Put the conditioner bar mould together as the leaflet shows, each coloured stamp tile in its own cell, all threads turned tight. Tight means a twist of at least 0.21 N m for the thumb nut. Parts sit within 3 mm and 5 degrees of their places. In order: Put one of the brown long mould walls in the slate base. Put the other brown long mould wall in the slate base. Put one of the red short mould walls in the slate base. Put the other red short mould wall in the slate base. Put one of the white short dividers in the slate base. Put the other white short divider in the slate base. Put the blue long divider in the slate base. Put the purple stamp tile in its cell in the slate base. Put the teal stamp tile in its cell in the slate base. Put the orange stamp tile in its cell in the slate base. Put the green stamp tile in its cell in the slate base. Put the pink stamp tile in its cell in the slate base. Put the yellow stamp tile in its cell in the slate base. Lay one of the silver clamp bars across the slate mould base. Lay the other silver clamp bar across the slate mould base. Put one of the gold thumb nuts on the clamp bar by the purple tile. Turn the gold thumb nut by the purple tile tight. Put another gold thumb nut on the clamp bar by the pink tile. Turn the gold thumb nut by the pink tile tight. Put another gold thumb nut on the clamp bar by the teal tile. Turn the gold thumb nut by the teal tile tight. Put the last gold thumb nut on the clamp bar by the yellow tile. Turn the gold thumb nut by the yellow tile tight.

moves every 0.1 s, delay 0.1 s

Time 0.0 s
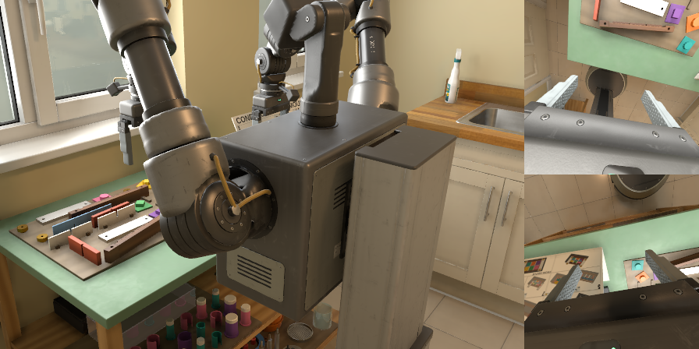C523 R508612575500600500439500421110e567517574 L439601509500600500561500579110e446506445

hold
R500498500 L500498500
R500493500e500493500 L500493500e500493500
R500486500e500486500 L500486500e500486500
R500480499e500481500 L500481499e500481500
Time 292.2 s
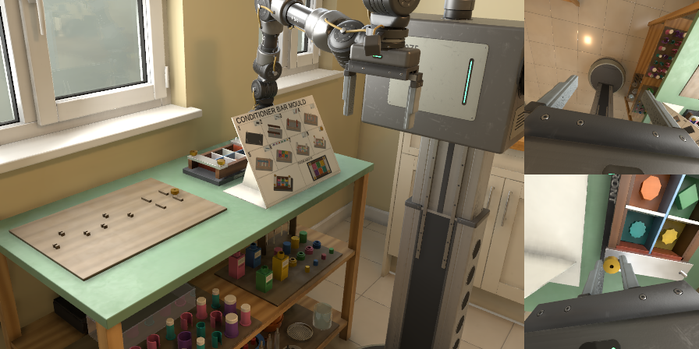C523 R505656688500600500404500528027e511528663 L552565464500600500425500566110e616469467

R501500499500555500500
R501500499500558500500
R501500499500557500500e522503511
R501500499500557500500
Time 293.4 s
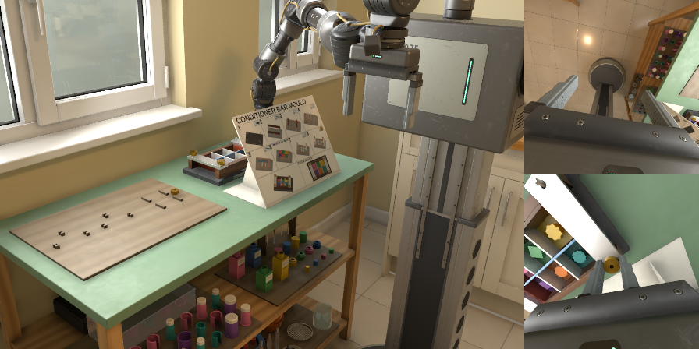C523 R505657688500600500594500533027e536533675 L552565464500600500425500566110e616469467

R501500498500557500500
R501500498500557500500e519517505
R500500498500558500500
R500500499500557501500
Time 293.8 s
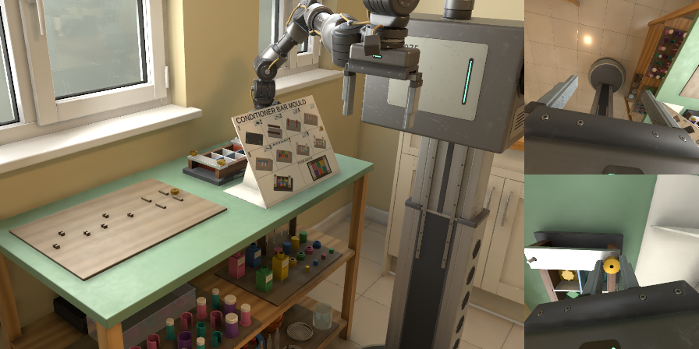C523 R505657688501600501586500449027e543539678 L552565464500600500425500566110e616469467

R500500499500557501500
R500500499500558501500
R500501499500557501500
R500501499500557501500
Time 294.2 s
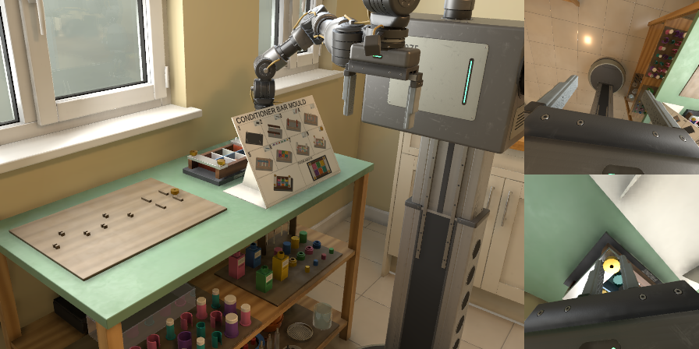C523 R505657688501600500516500401027e550546679 L552565464500600500425500566110e616469467

R500501499500557500500
R500501499500552500500
R500501499500532500500
R500501499500512500500
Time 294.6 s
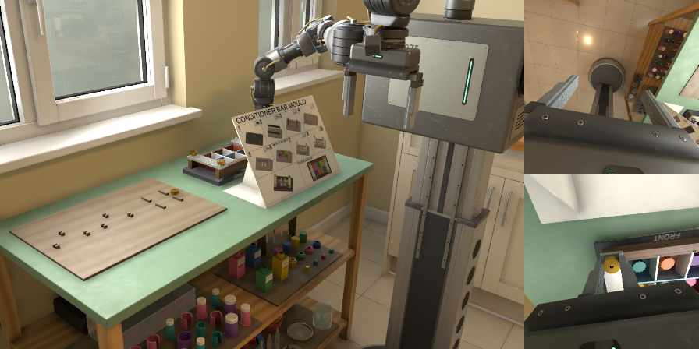C523 R505657688501600500437500422027e555553679 L552565464500600500425500566110e616469467

hold
hold
R500501499500499500510
R500500499500499500509
hold
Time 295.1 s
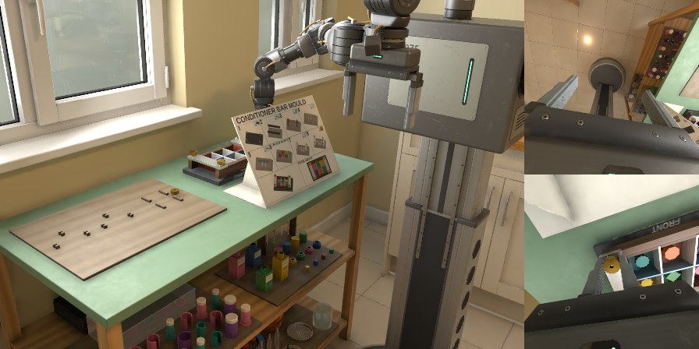C523 R505657688500600500429500430027e555554679 L552565464500600500425500566110e616469467

R500500500
R500500501500495500500
R500500500500475500500
R500500500500454500500e494489500
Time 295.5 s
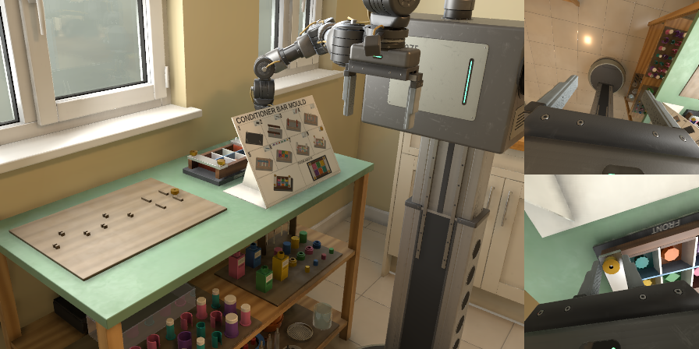C523 R505657688501600500431500428036e555554679 L552565464500600500425500566110e616469467

R501500500500445500500
R500499500500443500500
R500499500500444500500
R500500500500443500500
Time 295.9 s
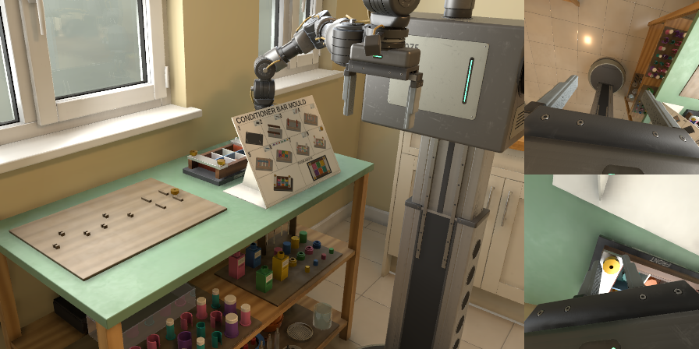C523 R505657688501600500502500400036e551548679 L552565464500600500425500566110e616469467

R500500500500442500500
R501499500500443500500
R501499499500443500500
R500500500500443500500
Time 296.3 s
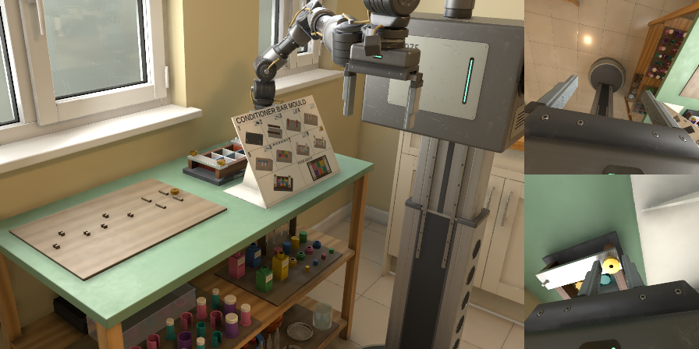C523 R505657688500600500577500437036e545540678 L552565464500600500425500566110e616469467

R500500500500443500500e485490496
R500500500500443500500
R500499500500443500500
R500499500500443500500
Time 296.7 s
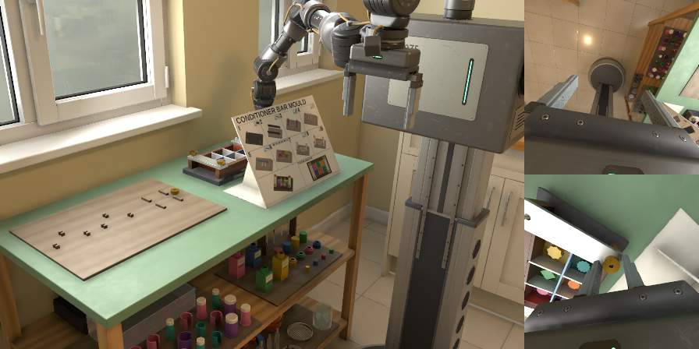C523 R505657688500600501598500519036e537535676 L552565464500600500425500566110e616469467

R500500500500443500500
R501500500500443499500
R500500499500443499500e482494493
R500500499499443500500
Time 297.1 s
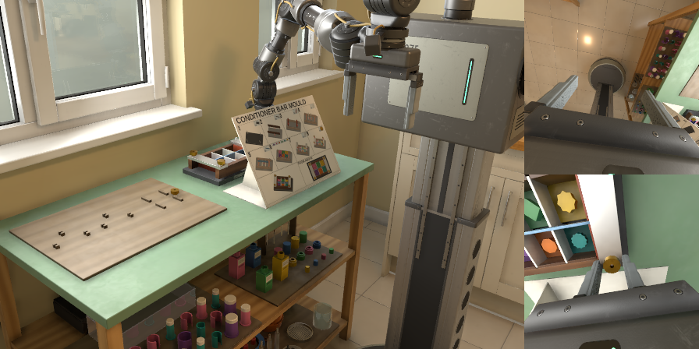C523 R505657688501600501549499587036e528530672 L552565464500600500425500566110e616469467

R500500500499443500500
R501500501500443500500
R500500500500442500500
R500499500500443500500
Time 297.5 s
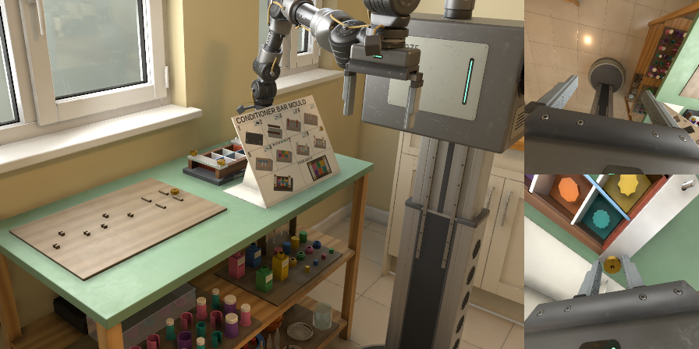C523 R505657688501600500465500594036e519528668 L552565464500600500425500566110e616469467

R500499500499444500500e483500491
R500500500499448500484
R501500500500467500500
R501500500
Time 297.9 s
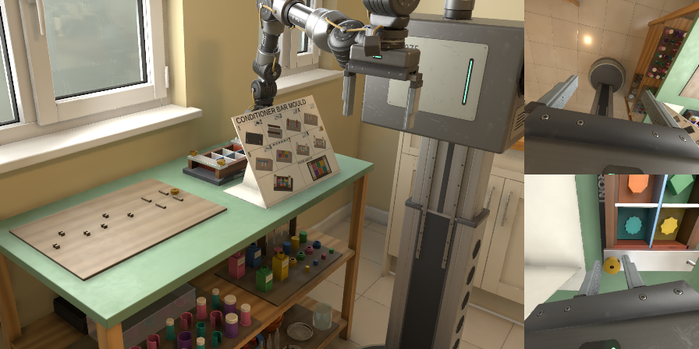C523 R505657688501600500407501536036e511528664 L552565464500600500425500566110e616469467

hold
hold
R501500499500500500500
R501500499500504500492
R501500499500524500500e511499506
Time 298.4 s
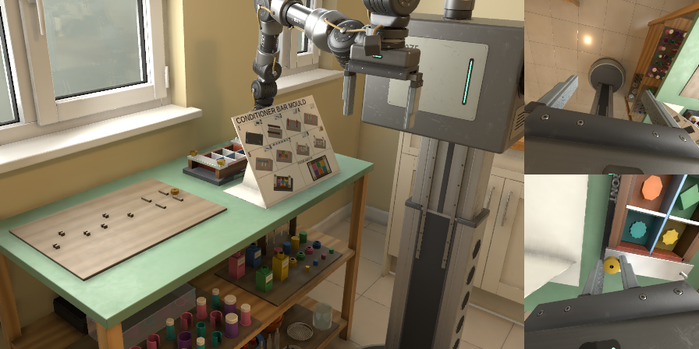C523 R505657688500600501403500526027e510528663 L552565464500600500425500566110e616469467

R501500499500546500500
R501500499500556501500
R501500499500558501500
R501500499500558500500e522502511
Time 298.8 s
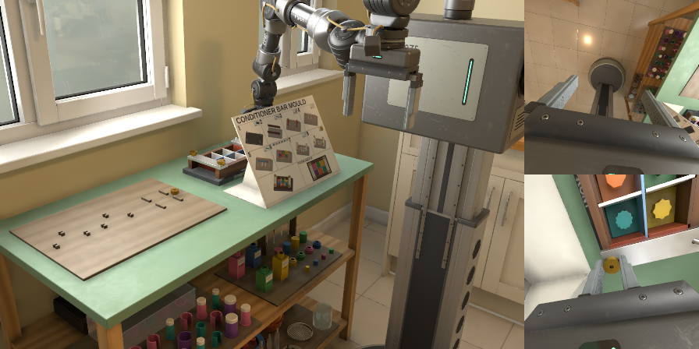C523 R505657688500600501433500574026e516528666 L552565464500600500425500566110e616469467

R501500499500558500500
R501500499500558501500
R501500499500558501500
R501500499500558500500
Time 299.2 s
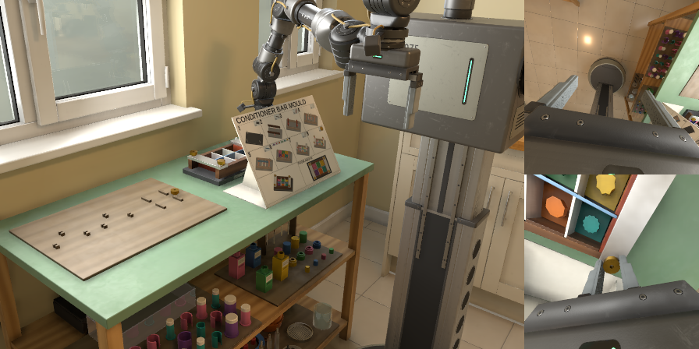C523 R505657688500600500513500599026e525529671 L552565464500600500425500566110e616469467

R501500499500558500500e521508508
R501500499500559500500
R501500499500558500500
R501500499500558500500
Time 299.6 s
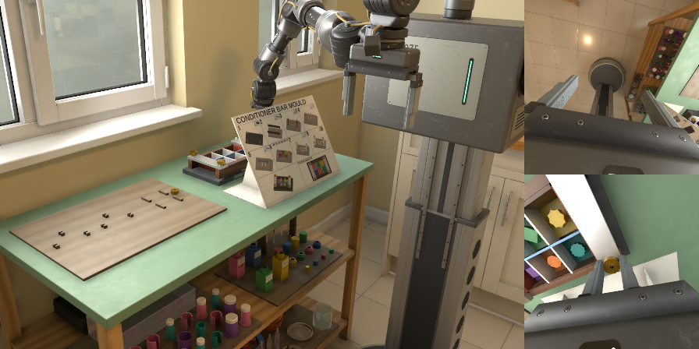C523 R505657688500600500585500553026e533532675 L552565464500600500425500566110e616469467

R501500499500556500500e520513506
R501500499500557500500
R501500499500558501500
R501500499500557501500
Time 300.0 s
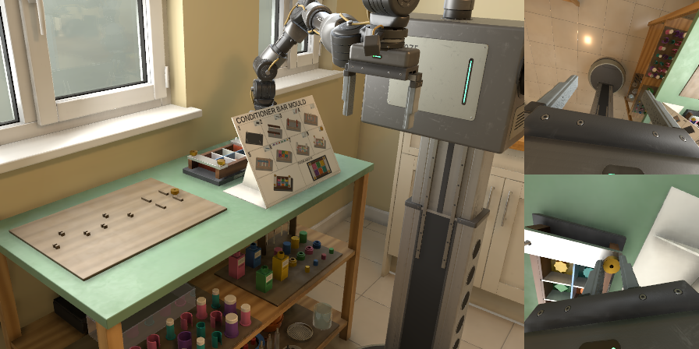C523 R505657688501600500595499469026e541538677 L552565464500600500425500566110e616469467

R501500499500557500500
R500500499500557500500e516518503
R500500499500557501500
R500500499500557501500
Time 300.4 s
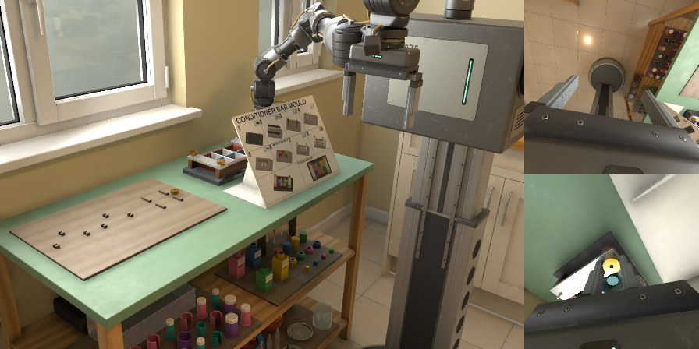C523 R505657688501600500538500407026e548544679 L552565464500600500425500566110e616469467

R501500499500557501500
R501500499500558500500
R501500499500554500500
R501500499500534500500
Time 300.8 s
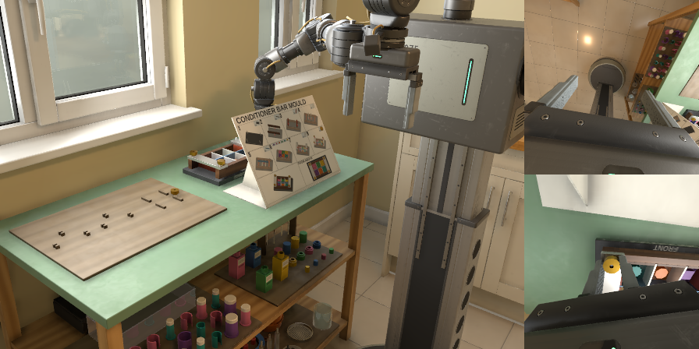C523 R505657688500600500453500412026e554552679 L552565464500600500425500566110e616469467

hold
hold
hold
R501500499500500500510
R501500499500500500509
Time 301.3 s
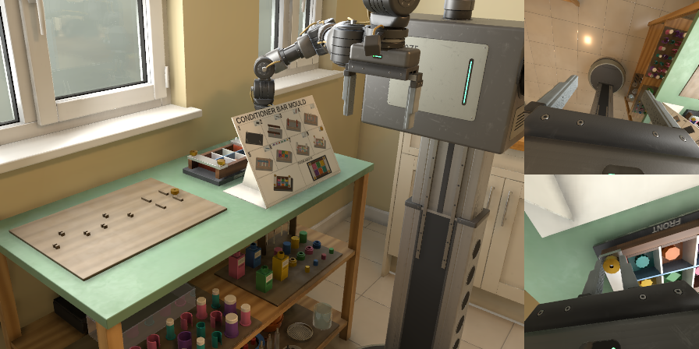C523 R505657688500600500429500429026e555555679 L552565464500600500425500566110e616469467

hold
hold
R499500500500495500500
R499500500500475500500
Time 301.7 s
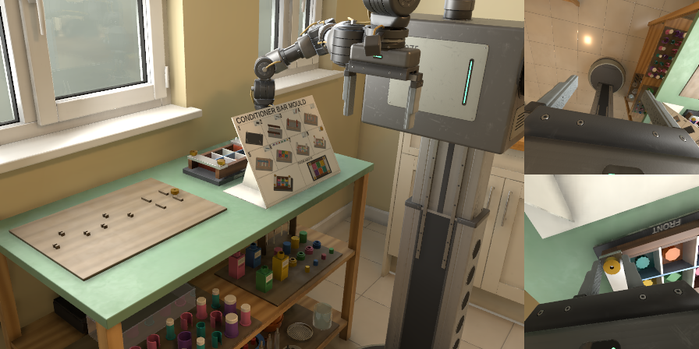C523 R505657688500600500429500430035e555555679 L552565464500600500425500566110e616469467

R500500501500454500500
R501500500500444500500e491485501
R500499499500443500500
R500499500500444500500
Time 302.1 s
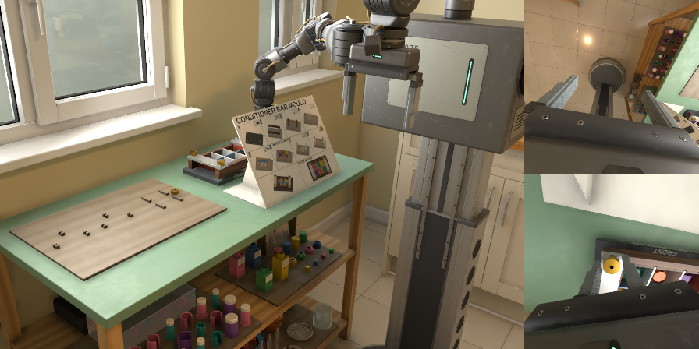C523 R505657688500600500480500402035e552550679 L552565464500600500425500566110e616469467

R500499500500444500500
R500500500500443500500
R501500500500443500500
R500500500500443500500
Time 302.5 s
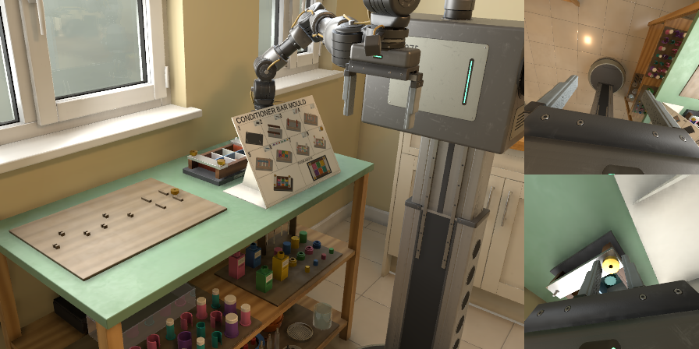C523 R505657688500600501562500421035e546542679 L552565464500600500425500566110e616469467

R500499500500443500500e486489497
R500499500500443500500
R500500500500443500500
R500500500500443500500
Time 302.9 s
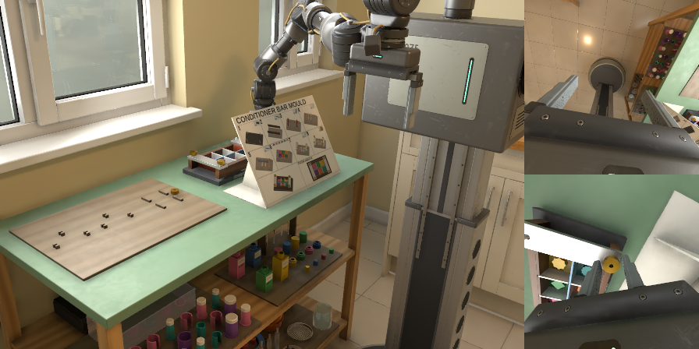C523 R505657688500600500600500497035e540536677 L552565464500600500425500566110e616469467

R500500499500443500500
R501500500500443500500
R501499500500443500500
R500499500500443500500e481493492
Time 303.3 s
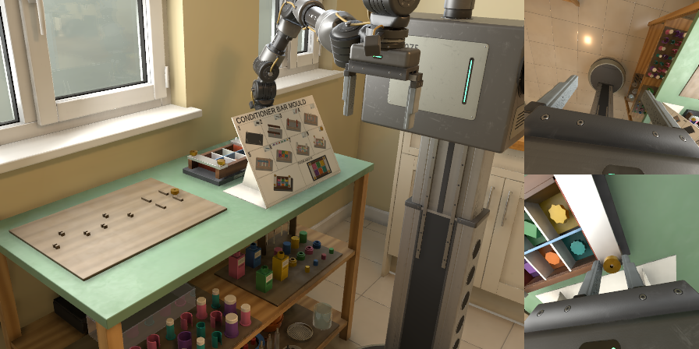C523 R505657688500600500566500575035e531531674 L552565464500600500425500566110e616469467

R500500500500444500500
R500500500500444500500
R500500500500443500500e482497492
R500500500500443499500
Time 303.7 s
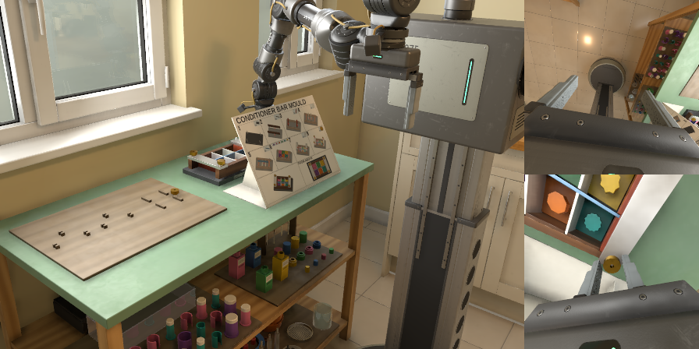C523 R505657688500600500486500599035e522528669 L552565464500600500425500566110e616469467

R500500500500443500500
R500500500499443500500
R501499500500447500485e485501492
R500499500500468500500
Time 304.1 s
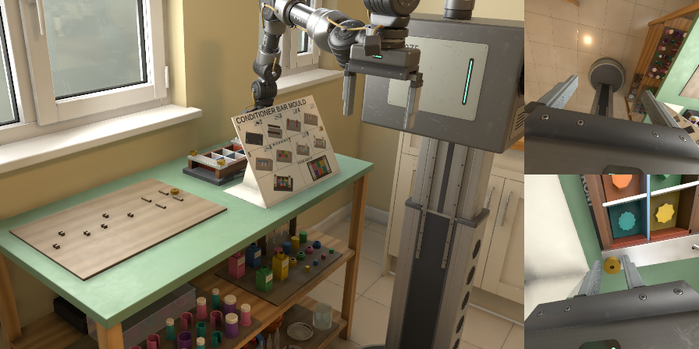C523 R505657688500600500415500552035e513528665 L552565464500600500425500566110e616469467

R500500499500488500500
hold
R501500500500504500500
R501500500500525500500
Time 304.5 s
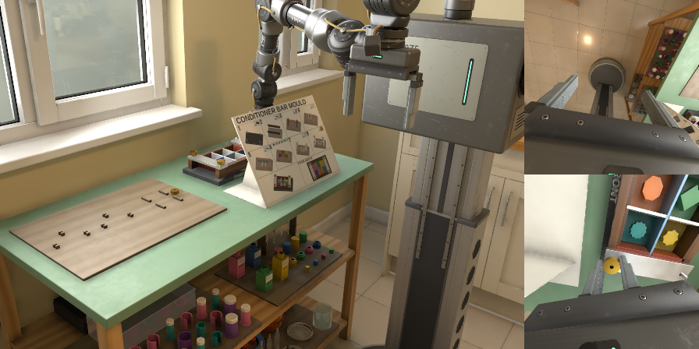C523 R505657688500600501403500525026e511528663 L552565464500600500425500566110e616469467

R501500500500546500492
R501500500500556500500e521499511
R501500500500558500500
R501500499500557501500
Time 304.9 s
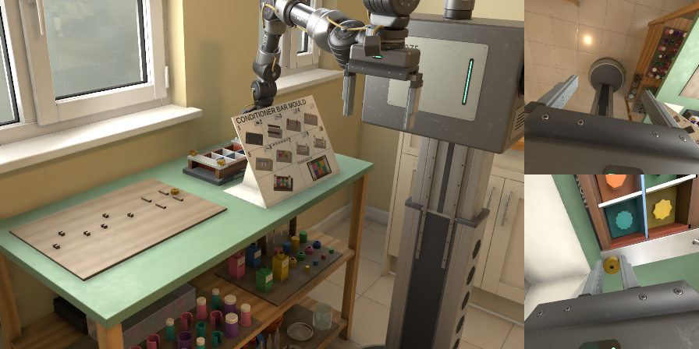C523 R505657688501600500433500574026e516528666 L552565464500600500425500566110e616469467

R501500499500558501500
R501500499500558500500
R501500499500557500500e524507510
R501500499500557500500
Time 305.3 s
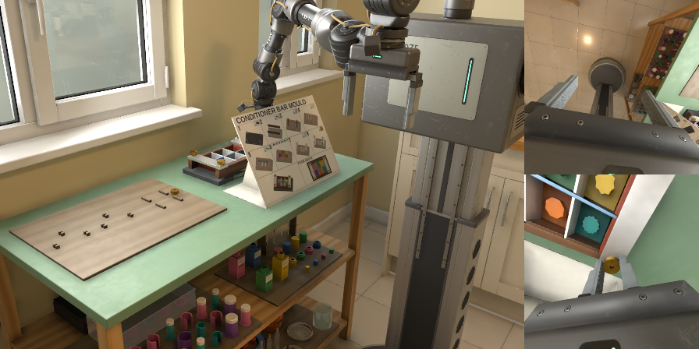C523 R504657688500600500514500599026e524529671 L552565464500600500425500566110e616469467

R501500499500557500500
R501500499501557500500
R501500498501557500500
R501500498500557500500
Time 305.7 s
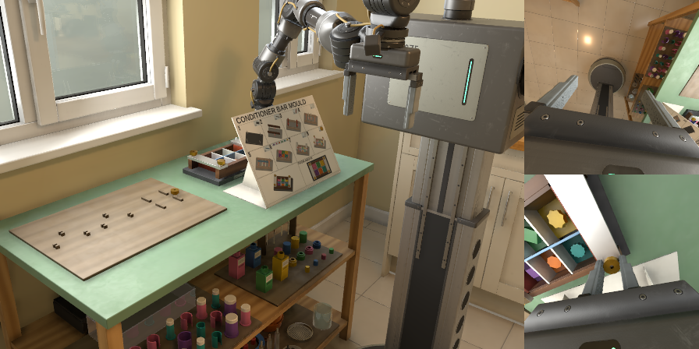C523 R505657688500600500585500553026e534533675 L552565464500600500425500566110e616469467

R501500498500557500500
R501500498500557501500e521516506
R501500498500557501500
R500500498500557501500
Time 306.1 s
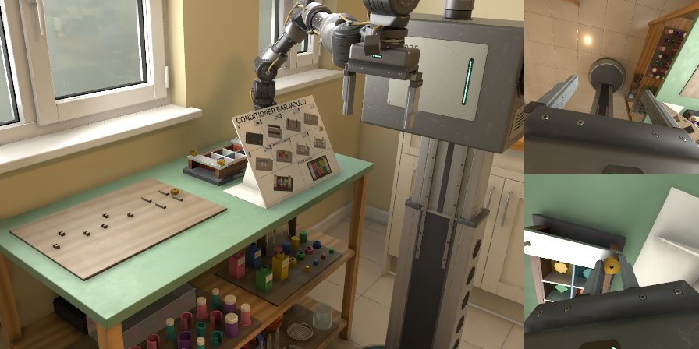C523 R505657688501600501595500469026e542538677 L552565464500600500425500566110e616469467

R500500498500557501500
R500500498500558501500
R500500499500558501500
R500500499500557501500
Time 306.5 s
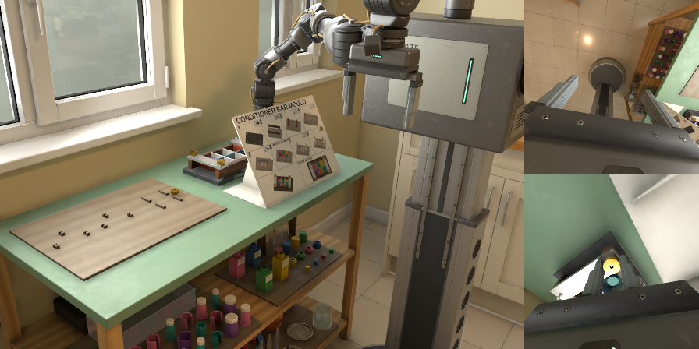C523 R505657688501600501537500407026e548545679 L552565464500600500425500566110e616469467

R500500499500558501500
R500500499500557501500e515522500
R500500499500552501500
R500500499500533501500
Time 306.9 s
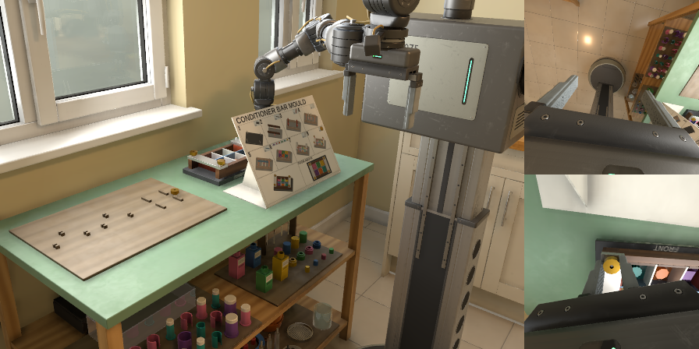C523 R505657688501600500453501412026e554553679 L552565464500600500425500566110e616469467

R500500499500512500500
R500500499500502500500
hold
R500500499500499500510
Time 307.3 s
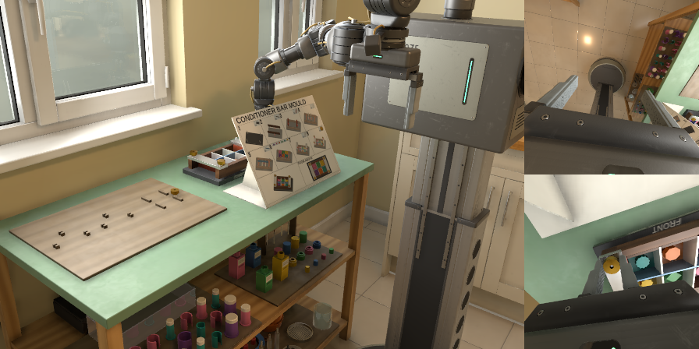C523 R505657688500600500429500430026e556556679 L552565464500600500425500566110e616469467

R500500500500499500509
hold
hold
R500500499500496500500
R500500500500475500500
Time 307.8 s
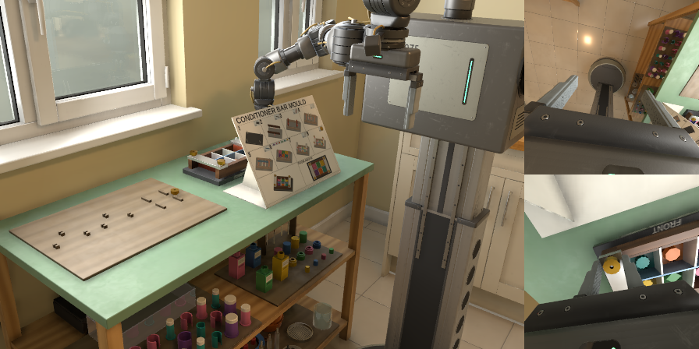C523 R505657688500600500429500429035e556556679 L552565464500600500425500566110e616469467

R500500500500453500500
R500500500500444500500
R500499500500443500500
R500499500500442500500
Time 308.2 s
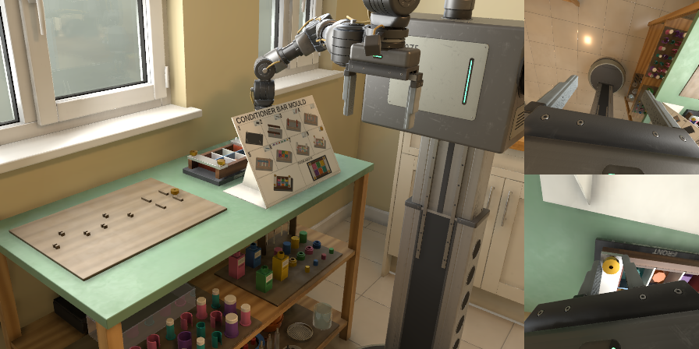C523 R505658688500600500480500402035e552550679 L552565464500600500425500566110e616469467

R501500500500442500500
R500500500500442500500
R500499500500442500500e485485497
R500499500500442500500
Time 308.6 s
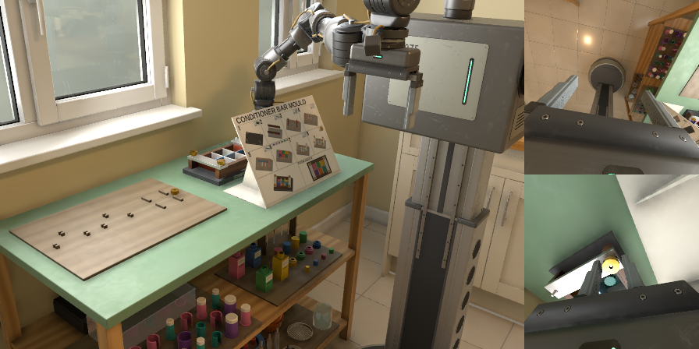C523 R505658688500600500563500423035e546542679 L552565464500600500425500566110e616469467

R501500500500443500500
R501500500500442500500
R500500500500442500500
R500499500500442500500e483489495
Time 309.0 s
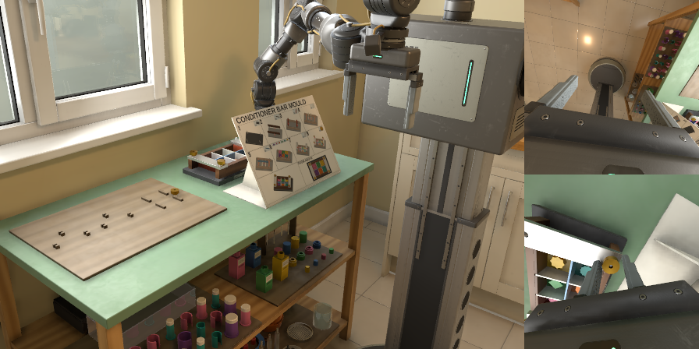C523 R505658688500600500600500501035e539536676 L552565464500600500425500566110e616470468

R500499500500442500500
R500500500500443500500
R500500499500443500500
R501500499500442500500e480494492
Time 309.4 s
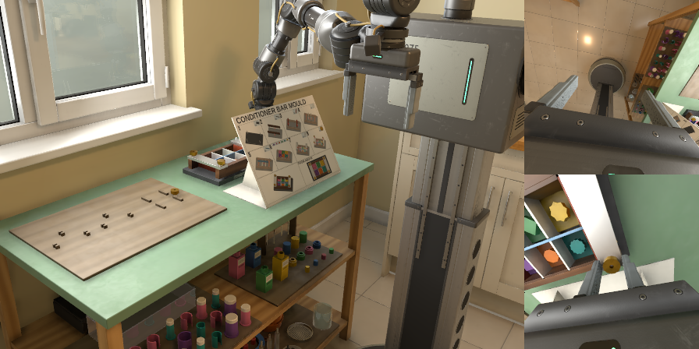C523 R505657688500600500563500578035e530531673 L552565464500600500425500566110e616469467

R500500500500443500500
R500499500500442500500e481497492
R500499500500442500500
R501500500500442500500
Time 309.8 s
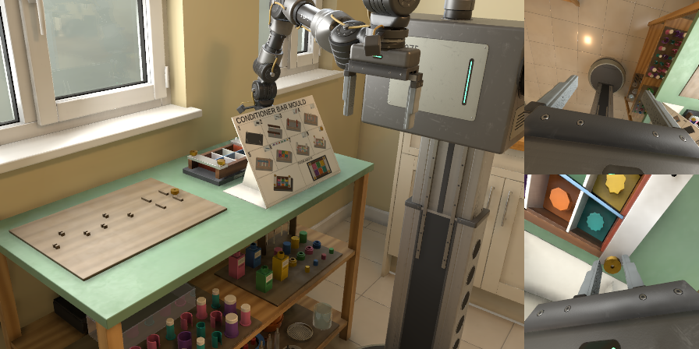C523 R505657687500600500480500598035e521529669 L552565464500600500425500566110e616469467

R500500500500442500500e481501491
R500500500500442500500
R500500501500442499500
R500500500500442499500e483503491
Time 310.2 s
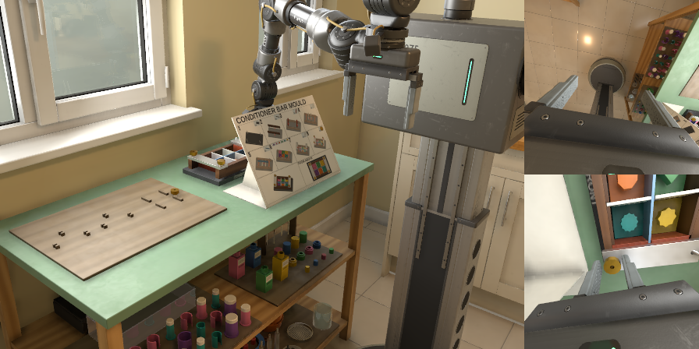C523 R505657688500600500411500546035e513528665 L552565464500600500425500566110e616469467

R500500499499447500485
R501500500499467500500
R501500500500489500500
hold
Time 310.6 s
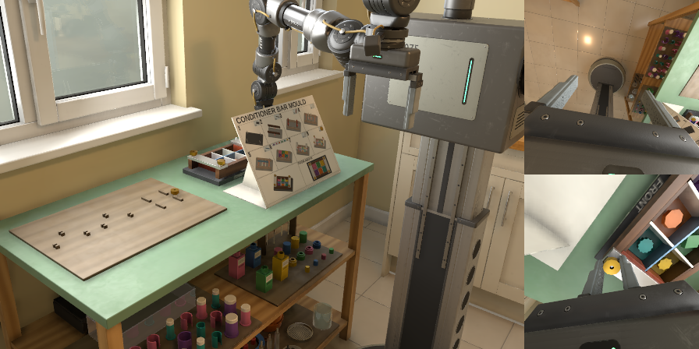C523 R505658688501600500403501475027e506530661 L552565464500600500425500566110e616469467

R500499500500504500500
R500499500500523500492
R500500500500544500500
R500500500500553500500e518497510
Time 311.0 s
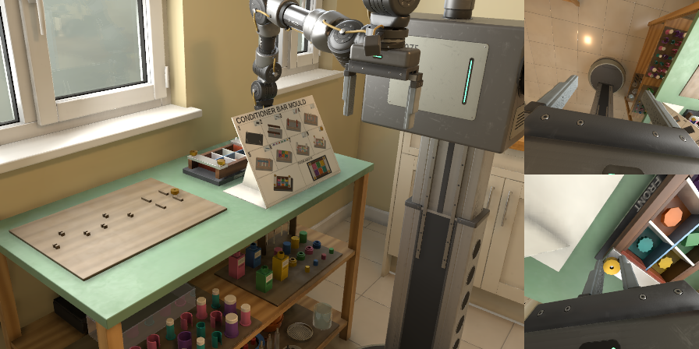C523 R505658688501600500401501488026e507530661 L552565464500600500425500566110e616469467

R501500500501553500500
R501500500501555500500
R501500500500555501500
R501500500500554501500e521500510
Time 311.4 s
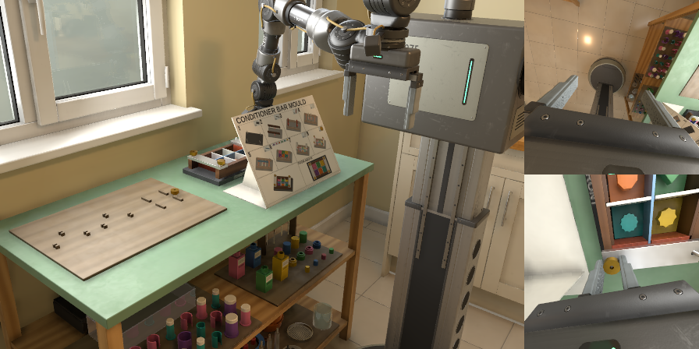C523 R504658688501600500424500565026e514529666 L552565464500600500425500566110e616469467

R501500500500554500500
R502500499501554500500
R502500499501554500500e523504510
R502500499500554500500
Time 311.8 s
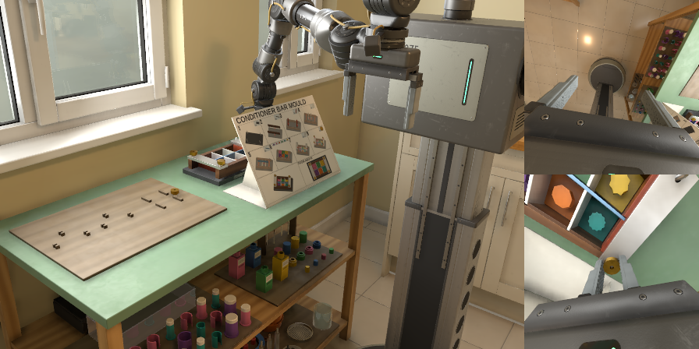C523 R504658688500600500496500600026e522529670 L552565464500600500425500566110e616469467

R502500499500554500500
R502500499500555500500
R502500498500555500500
R501500498500554500500
